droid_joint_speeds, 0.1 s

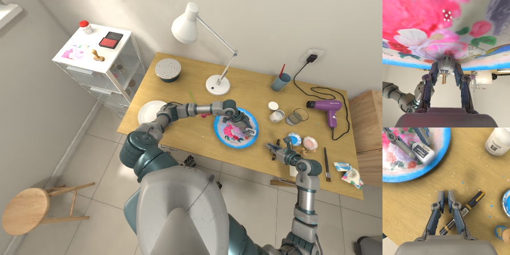R joints 39 41 -34 105 -110 71 -29, 538 -160 -24, 28 57 -77, 90 -43 2, 8. L joints 48 27 -50 100 -115 61 -20, 534 -18 -19, 24 -70 -67, 94 33 -1, 36. Torso joints 261. Base. Camera 102 37 738, 26 25 -93, 69 -72 0

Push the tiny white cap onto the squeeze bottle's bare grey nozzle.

[0.00, 0.00, 0.00, 0.00, 0.00, 0.00, 0.00, 1.00, 0.01, 0.00, 0.00, -0.01, 0.01, 0.02, 0.00, 0.66, 0.000, 0.000, 0.000, 0.00]
